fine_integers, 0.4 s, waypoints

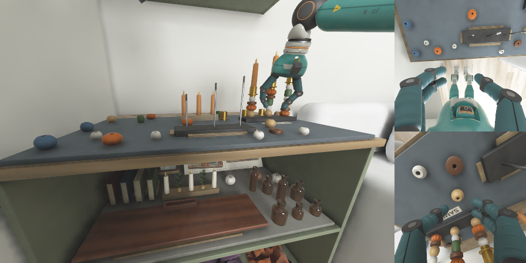R 629 -307 102, 29 3 -96, 32 94 12, 42, tips 0 -30 146, 12 29 147, -12 29 147. L 500 46 323, 0 0 -100, 0 -100 0, 52, tips 0 35 146, 12 -34 147, -12 -34 147. Base. Head -4 16. Camera 186 -6 131, 96 -7 -27, -7 -100 0
62857,-30681,10215,4947,28096,1117,4247,0,-3047,14568,1152,2910,14677,-1152,2910,14677,49977,4618,32323,-31408,-4,-2,5180,0,3523,14571,1151,-3368,14677,-1151,-3368,14677,0,0,0,-695,2726

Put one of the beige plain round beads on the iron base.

64522,-30488,9436,5012,28066,727,4259,0,-3010,14596,1152,2892,14703,-1151,2892,14703,49957,4611,32330,-31416,-3,3,5181,0,3467,14597,1152,-3363,14696,-1151,-3363,14695,-2,0,0,-695,2726
